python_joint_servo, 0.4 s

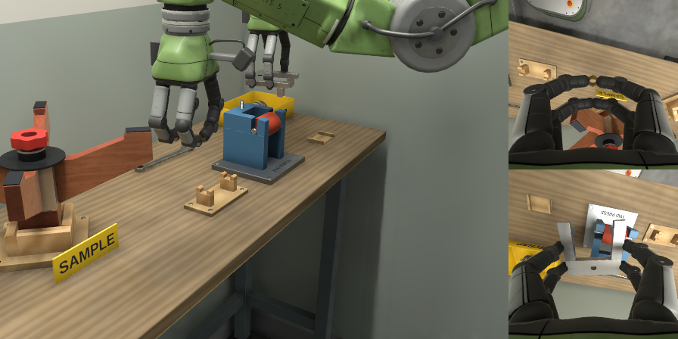R joints -20 -3 57 62 103 165 24, 487 -54 182, -3 -4 -100, -19 98 -3, 81, tips 19 -49 146, 18 48 147, -18 48 146, -18 -48 146. L joints 27 -37 85 65 119 148 13, 390 353 181, 0 0 -100, -18 98 0, 8, tips 18 11 130, 18 -13 130, -18 -6 130, -18 6 129. Torso joints 783. Base. Camera -32 922 447, 45 -80 -39, -87 -50 3
right.servo_j([-0.357, -0.052, 1.001, 1.079, 1.794, 2.882, 0.411])
right.gripper.move(0.081)
right.move_thumb(0.019, -0.049, 0.146)
right.move_index(0.018, 0.048, 0.147)
right.move_middle(-0.018, 0.048, 0.146)
right.move_ring(-0.018, -0.048, 0.146)
left.servo_j([0.464, -0.638, 1.480, 1.127, 2.086, 2.586, 0.232])
left.gripper.move(0.008)
left.move_thumb(0.018, 0.011, 0.130)
left.move_index(0.018, -0.013, 0.130)
left.move_middle(-0.018, -0.006, 0.130)
left.move_ring(-0.018, 0.006, 0.129)
torso.move(0.783)
base.move(0.000, 0.000, 0.000)

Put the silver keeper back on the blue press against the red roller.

right.servo_j([-0.407, 0.149, 0.681, 1.221, 1.879, 2.827, 0.737])
right.gripper.move(0.066)
right.move_thumb(0.019, -0.010, 0.138)
right.move_index(0.018, -0.009, 0.128)
right.move_middle(-0.018, -0.008, 0.128)
right.move_ring(-0.018, 0.009, 0.127)
left.servo_j([0.465, -0.640, 1.481, 1.128, 2.086, 2.587, 0.232])
left.gripper.move(0.000)
left.move_thumb(0.018, 0.005, 0.127)
left.move_index(0.016, -0.005, 0.126)
left.move_middle(-0.018, 0.000, 0.126)
left.move_ring(-0.018, 0.000, 0.126)
